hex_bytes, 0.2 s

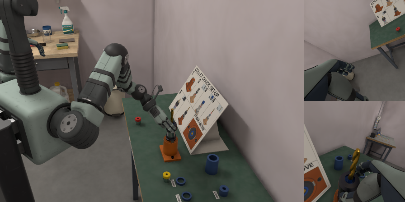R 85 731 1013, 55 82 19, 33 0 -95, 47, tips 13 10 105, 20 70 106, 5 69 105, -9 36 47. L -569 523 1285, 0 100 0, -63 0 -77, 81, tips 13 10 103, 18 -89 104, 3 -89 105, -11 -90 102. Base. Camera 895, 0 51 86, 100 -1 0

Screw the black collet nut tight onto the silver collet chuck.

816808808A9980644A5878007BC80180183B8007FE836801800800800800800800800800800000800800800800800800800800800800800800800800800
